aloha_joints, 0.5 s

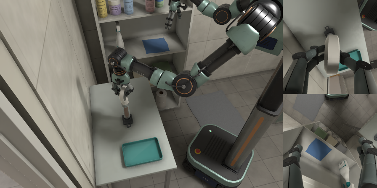R joints 43 -12 72 -10 -116 -86, 605 -141 331, 0 0 -100, 0 100 0, 126, tips 0 -75 146, 12 74 147, -12 74 147. L joints 26 33 73 30 -101 12, 527 480 242, 0 0 -100, -93 -36 0, 18, tips 0 20 144, 12 -15 146, -12 -15 146. Torso joints 918. Base. Camera -27 1001 1069, 43 -51 -74, -80 -60 -4
[0.455, 0.579, 1.276, 0.524, -1.770, 0.210, 0.14, 0.000, 0.020, 0.144, 0.012, -0.015, 0.146, -0.012, -0.015, 0.146, 0.747, -0.217, 1.264, -0.177, -2.016, -1.499, 1.00, 0.000, -0.075, 0.146, 0.012, 0.074, 0.147, -0.012, 0.074, 0.147, 0.918, 0.000, 0.000, 0.000]

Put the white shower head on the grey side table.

[0.449, 0.585, 1.284, 0.530, -1.773, 1.134, 0.03, 0.000, -0.002, 0.134, 0.012, 0.004, 0.138, -0.012, 0.005, 0.138, 0.747, -0.216, 1.263, -0.176, -2.015, -1.499, 1.00, 0.000, -0.075, 0.146, 0.012, 0.074, 0.147, -0.012, 0.074, 0.147, 0.918, 0.000, 0.000, 0.000]
